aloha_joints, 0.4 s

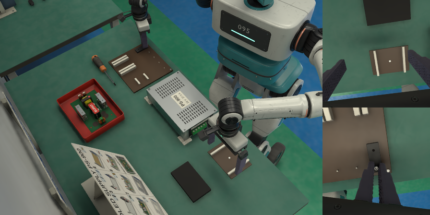R joints 71 120 -86 133 -92 74 -134, 205 -475 30, 0 0 -100, -54 -84 0, 10. L joints 111 34 -104 83 -73 91 -148, 519 191 167, 0 0 -100, -26 -97 0, 128. Torso joints 302. Base. Camera 1035 475 1267, -40 -43 -81, -65 75 -8
[1.935, 0.595, -1.806, 1.456, -1.270, 1.581, -2.574, 1.00, 1.235, 2.097, -1.507, 2.313, -1.603, 1.290, -2.342, 0.08, 0.302, 0.000, 0.000, 0.000]

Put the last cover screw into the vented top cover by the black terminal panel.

[1.935, 0.596, -1.806, 1.457, -1.270, 1.581, -2.574, 1.00, 1.239, 2.104, -1.487, 2.316, -1.586, 1.308, -2.346, 0.00, 0.302, 0.000, 0.000, 0.000]
